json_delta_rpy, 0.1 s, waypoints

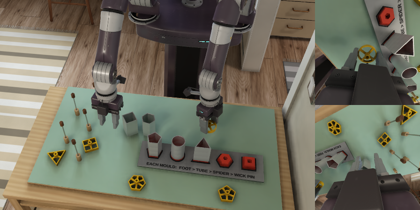R 550 -231 1022, 11 -1 -99, -17 -99 -1, 39. L 455 121 953, 8 10 -99, 83 -55 1, 55. Base. Camera 1287 50 2018, -64 -10 -76, -15 99 0

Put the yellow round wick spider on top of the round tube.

{"right": {"position": {"x": 0.5, "y": -78.4, "z": 2.6}, "rotation": {"roll": -0.5, "pitch": -1.2, "yaw": 1.8}}, "left": {"position": {"x": 30.4, "y": -33.1, "z": 44.9}, "rotation": {"roll": 0.0, "pitch": 0.5, "yaw": -12.7}, "grip": 0.48}, "base": {"forward": 0.0, "left": -0.2, "turn_left": 0.0}}
